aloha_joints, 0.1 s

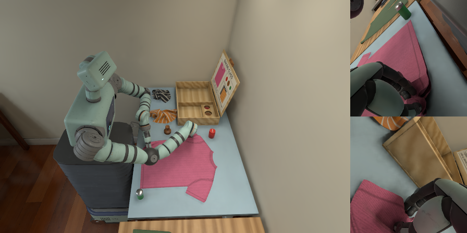R joints 64 2 -33 55 69 -71 -23, 579 110 14, 18 0 -98, 18 98 4, 19, tips 12 24 104, 17 55 105, 4 56 105. L joints 41 41 -64 136 56 -82 46, 285 14 13, 0 0 -100, -36 93 -1, 13, tips 12 -28 103, 17 -53 104, 4 -54 104. Torso joints 207. Base. Camera 421 -772 1042, 3 72 -70, 100 -2 2
[0.715, 0.708, -1.119, 2.378, 0.974, -1.430, 0.800, 0.16, 0.012, -0.028, 0.103, 0.017, -0.053, 0.104, 0.004, -0.054, 0.104, 1.118, 0.027, -0.572, 0.960, 1.202, -1.234, -0.407, 0.24, 0.012, 0.024, 0.104, 0.017, 0.055, 0.105, 0.004, 0.056, 0.105, 0.207, 0.000, 0.000, 0.000]

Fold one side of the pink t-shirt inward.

[0.717, 0.702, -1.121, 2.366, 0.973, -1.427, 0.796, 0.20, 0.013, -0.027, 0.104, 0.017, -0.053, 0.105, 0.004, -0.054, 0.106, 1.113, 0.031, -0.573, 0.963, 1.202, -1.236, -0.409, 0.03, 0.014, 0.040, 0.100, 0.017, 0.047, 0.103, 0.004, 0.052, 0.104, 0.207, 0.000, 0.000, 0.000]
